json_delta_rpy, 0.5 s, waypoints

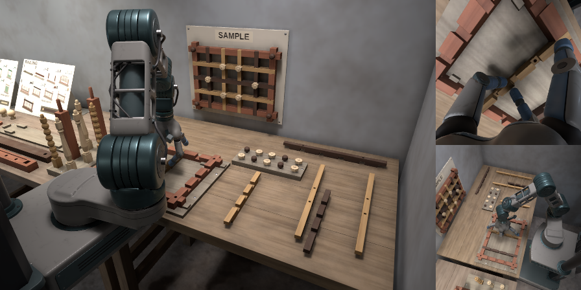R 400 57 854, -2 5 -100, -12 99 5, 15, tips 0 -17 156, 114 0 146, 0 17 156, -117 0 143. Base. Camera -240 -612 1410, 71 51 -48, 56 -82 -3

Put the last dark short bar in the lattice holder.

{"arm": {"position": {"x": -27.9, "y": -186.8, "z": 24.6}, "rotation": {"roll": -1.0, "pitch": -0.5, "yaw": -0.1}, "grip": 0.14, "thumb": {"thumb_x": 0.0, "thumb_y": -3.1, "thumb_z": 1.0}, "index": {"index_x": 9.7, "index_y": 0.0, "index_z": -7.9}, "middle": {"middle_x": 0.0, "middle_y": 3.6, "middle_z": 1.2}, "ring": {"ring_x": -5.9, "ring_y": 0.0, "ring_z": -4.1}}}
